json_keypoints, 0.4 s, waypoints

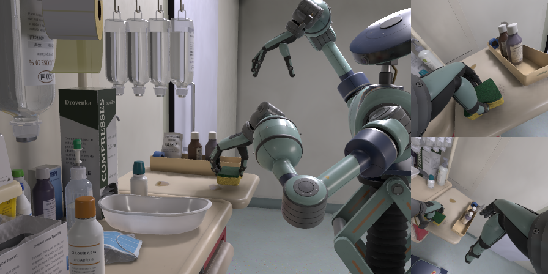R 384 -5 1321, 0 0 -100, 100 0 0, 96, tips 15 -12 123, 21 106 124, 4 106 125, -13 107 122. L 491 163 1036, 10 -19 -98, -99 3 -10, 51, tips 15 -12 124, 21 -78 125, 4 -78 125, -13 -75 122. Camera 253 1432 1346, 23 -96 -16, -97 -24 1
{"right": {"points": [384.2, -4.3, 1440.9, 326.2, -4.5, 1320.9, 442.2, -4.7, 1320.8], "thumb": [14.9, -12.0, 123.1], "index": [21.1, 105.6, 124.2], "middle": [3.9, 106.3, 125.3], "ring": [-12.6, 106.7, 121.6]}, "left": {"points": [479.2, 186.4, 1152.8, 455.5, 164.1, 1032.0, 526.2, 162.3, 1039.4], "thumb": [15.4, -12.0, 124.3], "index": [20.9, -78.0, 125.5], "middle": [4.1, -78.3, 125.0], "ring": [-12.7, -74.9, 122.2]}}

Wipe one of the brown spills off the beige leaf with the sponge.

{"right": {"points": [384.0, -4.2, 1440.7, 326.0, -4.3, 1320.7, 442.0, -4.4, 1320.7]}, "left": {"points": [479.5, 187.3, 1152.6, 463.2, 164.6, 1032.6, 518.9, 163.1, 1038.4], "thumb": [14.7, -16.3, 123.9], "index": [20.9, -76.8, 125.4], "middle": [4.1, -77.3, 124.8], "ring": [-12.6, -72.8, 122.0]}}
